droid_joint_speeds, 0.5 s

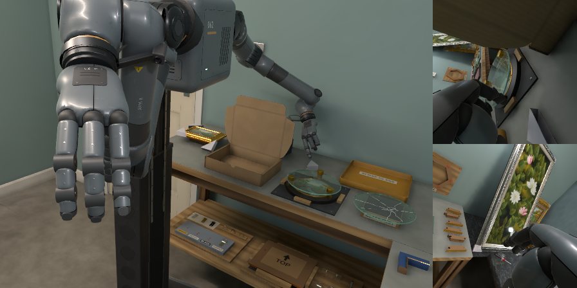R joints 0 22 62 131 16 -100 3, 271 -648 434, 13 -17 -98, 61 -77 21, 96, tips 17 -13 122, 29 106 123, 6 107 125, -18 107 121. L joints -6 67 -15 66 132 -64 -146, 399 528 82, 51 -5 -86, -1 100 -6, 65, tips 17 9 123, 29 -102 125, 6 -44 75, -13 -40 67. Torso joints 836. Base. Camera 493 -916 622, -33 87 -36, 92 38 7

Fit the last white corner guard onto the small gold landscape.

[0.00, 0.00, 0.00, 0.00, 0.00, 0.00, 0.00, 0.00, 0.000, 0.000, 0.000, 0.000, 0.000, 0.000, 0.000, 0.000, 0.000, 0.000, 0.000, 0.000, 0.26, -0.12, -0.18, -0.24, -0.20, -0.10, 0.15, 0.32, 0.000, 0.000, 0.000, 0.000, 0.000, 0.000, 0.000, 0.000, 0.000, 0.000, 0.000, 0.000, 0.000, 0.000, 0.000, 0.000]
